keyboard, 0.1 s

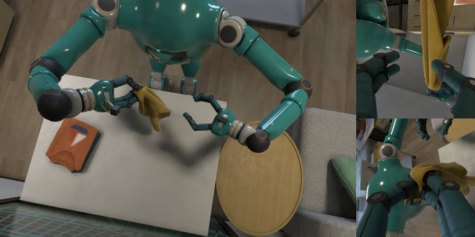R -124 710 238, 71 60 36, -20 67 -72, 0, tips 0 -4 144, 12 5 148, -12 0 147. L 43 825 214, -82 25 51, -53 1 -85, 49, tips 0 34 145, 12 -33 147, -12 -33 147. Base. Camera 1179, -1 98 21, 100 1 0

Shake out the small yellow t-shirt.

R> a1 s1 i3 e2 j2 L> d3 s9 e1 x1
